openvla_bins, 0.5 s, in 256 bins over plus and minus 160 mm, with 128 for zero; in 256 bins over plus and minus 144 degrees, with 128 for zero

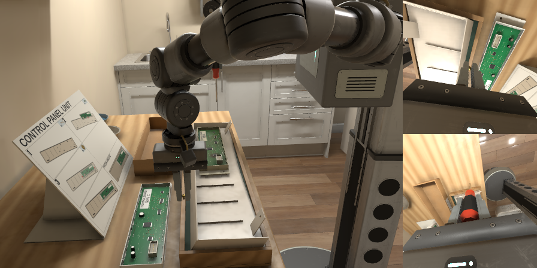R 57 -275 1271, 5 92 38, 100 -6 1, 28. L -40 136 708, 4 92 39, -100 5 -1, 8. Base. Camera 516, -3 -92 -38

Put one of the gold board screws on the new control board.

128 128 128 128 128 128 0 87 174 54 128 128 128 12 128 128 128
